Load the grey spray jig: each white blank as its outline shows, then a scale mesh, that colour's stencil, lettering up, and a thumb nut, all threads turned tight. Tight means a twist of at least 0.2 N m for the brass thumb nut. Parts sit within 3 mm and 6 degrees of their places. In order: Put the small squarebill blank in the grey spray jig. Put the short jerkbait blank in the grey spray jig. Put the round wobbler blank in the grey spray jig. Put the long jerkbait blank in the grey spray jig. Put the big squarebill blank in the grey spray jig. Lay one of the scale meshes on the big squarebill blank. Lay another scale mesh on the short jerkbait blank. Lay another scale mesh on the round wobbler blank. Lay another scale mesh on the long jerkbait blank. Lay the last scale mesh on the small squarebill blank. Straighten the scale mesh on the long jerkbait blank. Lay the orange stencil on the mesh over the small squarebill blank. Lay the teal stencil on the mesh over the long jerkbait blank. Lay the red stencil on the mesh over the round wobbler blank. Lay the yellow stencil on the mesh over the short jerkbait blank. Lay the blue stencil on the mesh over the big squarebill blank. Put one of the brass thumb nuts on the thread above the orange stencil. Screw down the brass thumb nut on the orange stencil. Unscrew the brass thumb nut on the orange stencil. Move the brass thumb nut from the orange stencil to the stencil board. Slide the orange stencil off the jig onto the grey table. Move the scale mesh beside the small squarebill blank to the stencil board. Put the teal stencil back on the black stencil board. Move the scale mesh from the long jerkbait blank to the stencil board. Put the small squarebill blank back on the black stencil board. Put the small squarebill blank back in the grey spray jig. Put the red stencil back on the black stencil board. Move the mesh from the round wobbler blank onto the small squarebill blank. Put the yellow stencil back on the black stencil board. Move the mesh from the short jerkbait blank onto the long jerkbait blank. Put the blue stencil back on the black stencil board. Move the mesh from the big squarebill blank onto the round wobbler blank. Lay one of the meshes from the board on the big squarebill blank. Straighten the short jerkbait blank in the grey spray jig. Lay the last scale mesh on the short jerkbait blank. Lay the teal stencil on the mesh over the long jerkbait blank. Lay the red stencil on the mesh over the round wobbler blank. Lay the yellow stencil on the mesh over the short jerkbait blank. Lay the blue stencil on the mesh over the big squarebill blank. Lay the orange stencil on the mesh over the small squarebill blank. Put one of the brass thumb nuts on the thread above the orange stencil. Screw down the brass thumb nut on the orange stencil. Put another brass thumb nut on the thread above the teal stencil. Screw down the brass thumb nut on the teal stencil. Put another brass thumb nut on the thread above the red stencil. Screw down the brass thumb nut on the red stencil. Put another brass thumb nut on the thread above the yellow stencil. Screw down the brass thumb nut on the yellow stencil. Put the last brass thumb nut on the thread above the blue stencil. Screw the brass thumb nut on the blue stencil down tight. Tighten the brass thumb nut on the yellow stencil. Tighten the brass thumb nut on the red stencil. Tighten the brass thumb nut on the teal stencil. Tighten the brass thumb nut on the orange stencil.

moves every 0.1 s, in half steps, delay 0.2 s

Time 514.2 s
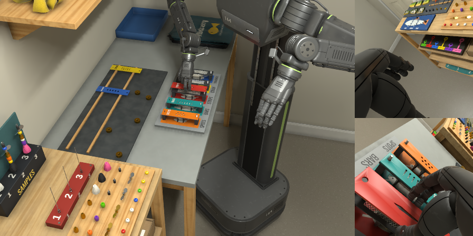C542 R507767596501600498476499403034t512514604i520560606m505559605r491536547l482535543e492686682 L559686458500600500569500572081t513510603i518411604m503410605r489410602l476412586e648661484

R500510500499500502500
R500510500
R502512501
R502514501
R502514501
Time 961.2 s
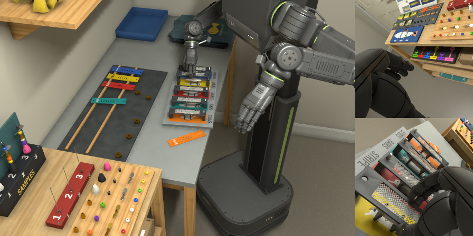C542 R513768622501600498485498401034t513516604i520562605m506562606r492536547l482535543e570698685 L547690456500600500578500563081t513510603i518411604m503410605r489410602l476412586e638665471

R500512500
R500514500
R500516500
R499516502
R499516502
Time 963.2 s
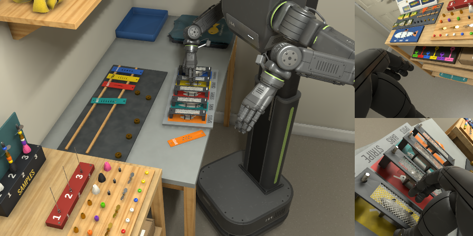C542 R513771622502600498486498401049t513509604i520570606m505570606r492534554l482533548e568699685 L547690456500600500578500563081t513510603i518411604m503410605r489410602l476412586e638665471

R391462469500498500500e404548496
R360478461e370562484
R343490457500498500500e351564470
R337494455500496503500e345554461
R336496454e347544448
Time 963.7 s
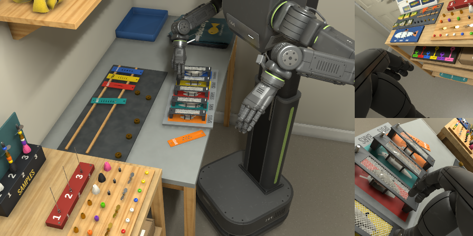C542 R493763616502600498487498401049t513509604i520570606m505570606r492534556l483533550e547708683 L547690456500600500578500563081t513510603i518411604m503410605r489410602l476412586e638665471

R337496455500496503500e353536437
R337498455e360528424
R338498453500496503500e361514415
R338498453e361494413
R338500453499496504500e366486402
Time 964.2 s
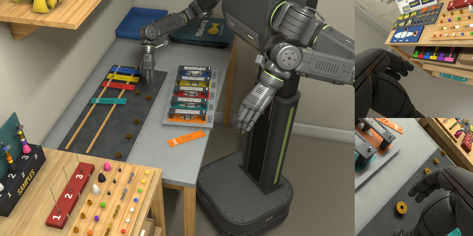C542 R458763606502600498490499401049t513509604i520570606m505570606r492534556l483533550e515716669 L546690456500600500578500563081t513510603i518411604m503410605r489410602l476412586e638665471

R339506456
R352518458499498504500
R378534463
R417546471500498503500
R457548484
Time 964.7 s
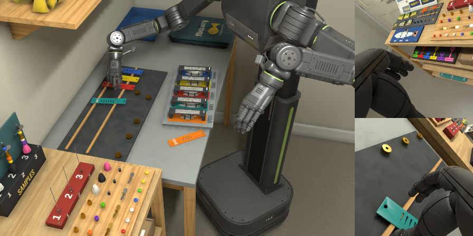C542 R424765596501600498492498400049t513509604i520570606m505570606r492534556l483533550e488711644 L546690456500600500578500563081t513510603i518411604m503410605r489410602l476412586e638665471

R486540492
R501526498
hold
hold
hold
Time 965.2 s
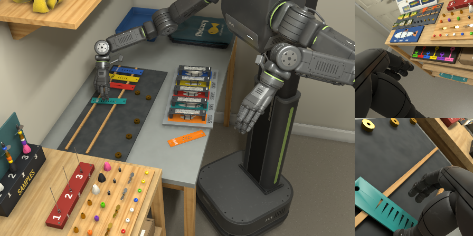C542 R416773593500600498493498400049t513509604i520570606m505570606r492534556l483533550e483708634 L546690456500600500578500563081t513510603i518411604m503410605r489410602l476412586e638665471

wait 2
R502498501
R502502501
R501512498
R502522497
R502528497
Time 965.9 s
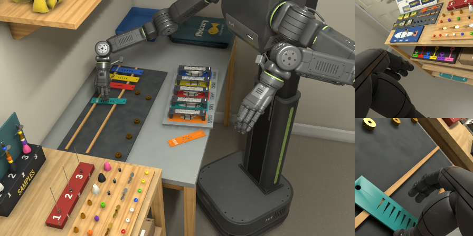C542 R416774593500600498493498400049t513509604i520570606m505570606r492534556l483533550e483707633 L546690456500600500578500563081t513510603i518411604m503410605r489410602l476412586e638665471

R501526498
R502524501
R503518502
R504512501
Rt500505500i500495500m500495500
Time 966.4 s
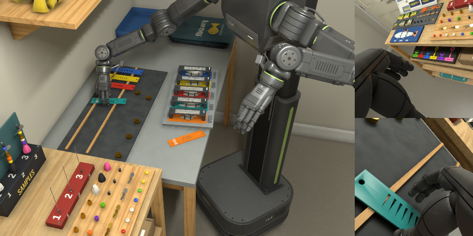C542 R416780592500600498493498400049t513509604i520570606m505570606r492534556l483533550e480705627 L546690456500600500578500563081t513510603i518411604m503410605r489410602l476412586e638665471

hold
Rt500505500i500495500m500495500
R502498501500500497500t500504500i500495500m500494500
Rt500504500i500494500m500494500
Rt500504500i500494500m500494500
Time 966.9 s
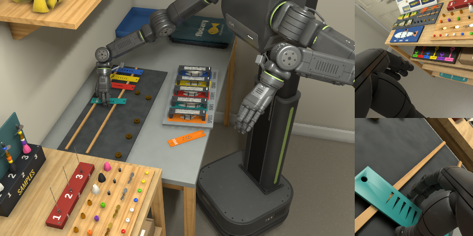C542 R416781592500600498493498400039t513513604i520565606m505565606r492534556l483533550e480704626 L546690456500600500578500563081t513510603i518411604m503410605r489410602l476412586e638665471

Rt500501500i500499500m500499500
R503498502t500507499i499498499m500498498r500500499l500500499
Rt501512498i499496499m500496498r500500497l500500498
Rt501513498i499494499m500494498
Rl500500498
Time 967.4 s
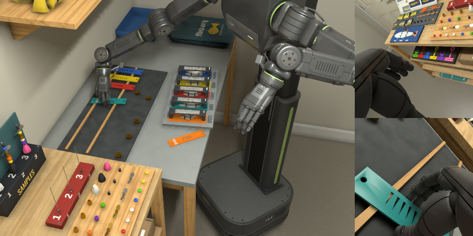C542 R416781592501600498493498400035t513514605i520562605m505562605r492534555l483533550e479703625 L546690456500600500578500563081t513510603i518411604m503410605r489410602l476412586e638665471

Rt501513498i500493499m500493499r500500498l500500498
R502490501r500500498
R502478501r500500498l500500498
R510456503
R527434500r500500498l500501498
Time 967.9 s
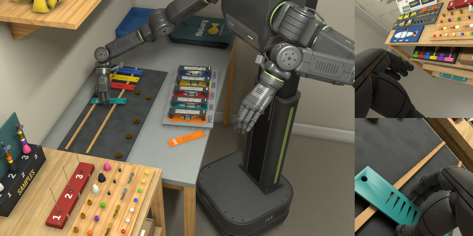C542 R416780592502600498493498400034t513515604i520561606m506561606r492534551l482533546e480704626 L546690456500600500578500563081t513510603i518411604m503410605r489410602l476412586e638665471

R560424497
R602428490499502502500r500500498l500501498
R635444485
R655460482498502499500
R662476482498502499500r499501499l500501499
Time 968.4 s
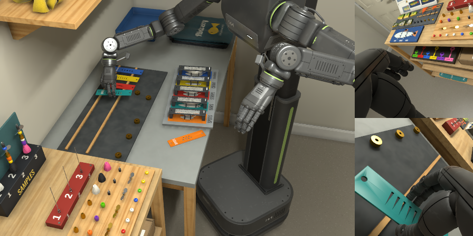C542 R430766591500600499492499400034t513515605i520561605m506561606r492534549l482535544e494715648 L546690456500600500578500563081t513510603i518411604m503410605r489410602l476412586e638665471

R665488482500504497500
R663496481
R663500481
R663500481497502498500r500501499
R662500482498504499500
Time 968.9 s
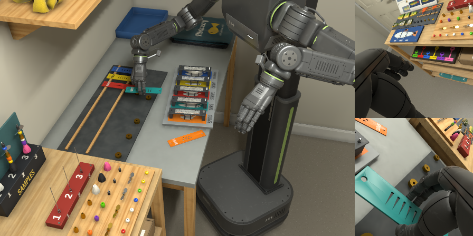C542 R464763587500600499490499401034t513515605i520561605m506561606r491535548l482535543e514718665 L546690456500600500578500563081t513510603i518411604m503410605r489410602l476412586e638665471

R662500482498504499500
R656500483e606506518
R641502484498502499500
R611508487
R575516493
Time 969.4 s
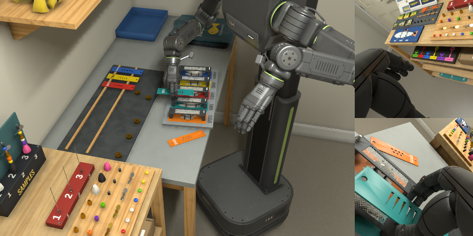C542 R498763583500600498487498401034t513515605i520561606m506561606r491535547l482536543e536719671 L546690456500600500578500563081t513510603i518411604m503410605r489410602l476412586e638665471

R540526497
R516524499
R503516502
hold
R500502503
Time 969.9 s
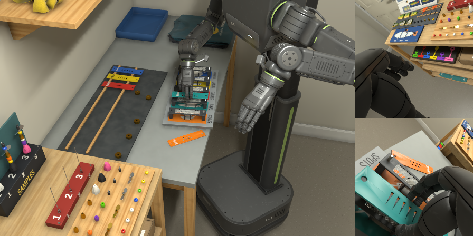C542 R507768582500600498487498401034t513515605i520561606m506561606r491535547l482536543e543720671 L547690456500600500578500563081t513510603i518411604m503410605r489410602l476412586e638665471

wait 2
R498502499500502500500
R497506498
R496508499
R499510502
R500510503
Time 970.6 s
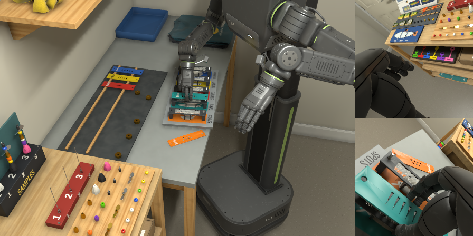C542 R507769582501600498486498401034t513515605i520561606m506561606r491535547l482536543e543720671 L547690456500600500578500563081t513510603i518411604m503410605r489410602l476412586e638665471

R502512501
R502512501
R500510500
R500510503
R500510503t501510498i499495499m499495498r500501500
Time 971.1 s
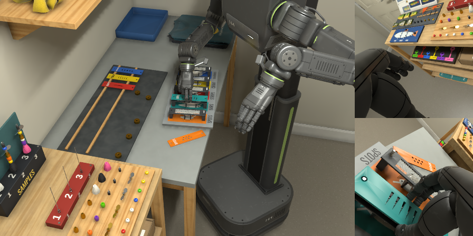C542 R507771582501600498486498401034t513515605i520561606m506561606r491535547l482536543e544720670 L547690456500600500578500563081t513510603i518411604m503410605r489410602l476412586e638665471

R500508503500500497500t500503500i500498500m500498500r500501500
Rt500499500i500501500m500501500r500499500
Rt500499500i500502500m500502500r500499500
Rt500499500i500502500m500502500
Rt500498500i500503500m500503500
